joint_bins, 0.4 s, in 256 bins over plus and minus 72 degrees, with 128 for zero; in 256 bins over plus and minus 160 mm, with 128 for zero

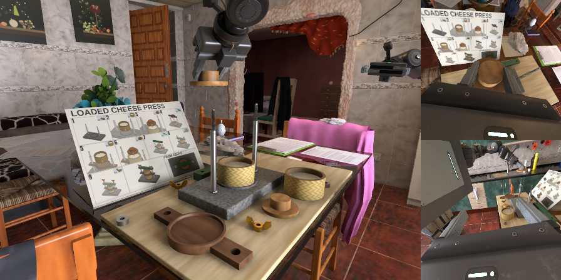R joints 42 43 -28 125 -58 39 -119, 359 -97 371, -35 93 -10, 93 36 10, 110. L joints 75 113 -72 127 -37 -4 -79, 418 564 359, 81 -7 -59, -9 -100 -1, 51. Torso joints 777. Base. Camera -129 855 337, 86 -46 -23, -48 -88 -1

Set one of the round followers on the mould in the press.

128 128 128 128 128 128 128 255 128 131 104 149 146 106 121 95 128 128 128 128
